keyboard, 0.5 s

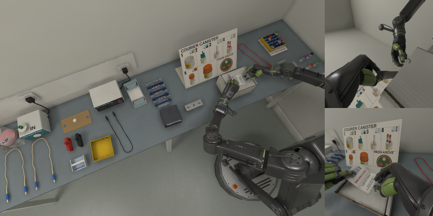R 512 1056 639, -64 71 -28, -40 0 91, 10, tips 15 34 124, 24 60 125, 7 60 125, -10 40 66, -21 39 59. L 411 1032 595, 24 32 92, -45 87 -19, 0, tips 15 -42 124, 17 -53 125, 7 -45 63, -11 -43 56, -22 -41 51. Base. Camera 1183, -4 93 38, 100 4 0

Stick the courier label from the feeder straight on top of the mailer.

R> f4 x1 L> r1
